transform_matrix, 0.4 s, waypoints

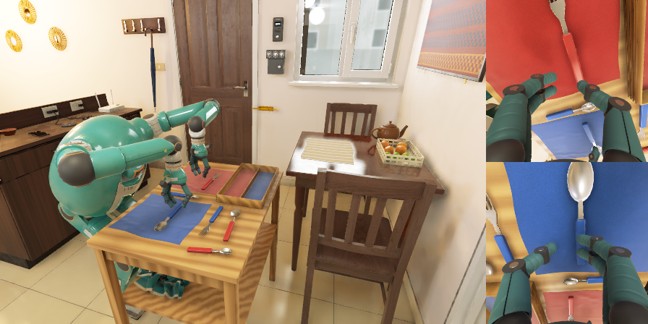R 461 -150 818, -1 0 -100, -100 0 1, 30, tips 0 -24 145, 12 23 147, -12 23 146. L 438 97 829, 1 0 -100, 92 -40 0, 30, tips 0 24 145, 12 -23 147, -12 -23 147. Base. Camera 969 -906 1356, -28 88 -39, 95 30 -1
right matrix: -0.003 -1.000 -0.008 0.461 -1.000 0.003 -0.002 -0.150 0.002 0.008 -1.000 0.818; gripper: 0.030; thumb: 0.000 -0.024 0.145; index: 0.012 0.023 0.147; middle: -0.012 0.023 0.146
left matrix: 0.400 0.916 0.005 0.438 0.916 -0.400 0.004 0.097 0.006 0.003 -1.000 0.829; gripper: 0.030; thumb: 0.000 0.024 0.145; index: 0.012 -0.023 0.147; middle: -0.012 -0.023 0.147
base: 0.000 0.000 0.000

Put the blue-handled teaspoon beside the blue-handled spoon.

right matrix: -0.003 -1.000 -0.007 0.517 -1.000 0.003 -0.003 -0.144 0.003 0.007 -1.000 0.824; gripper: 0.032
left matrix: 0.764 0.646 0.008 0.417 0.646 -0.764 0.004 0.053 0.009 0.002 -1.000 0.831; gripper: 0.031; thumb: 0.000 0.025 0.145
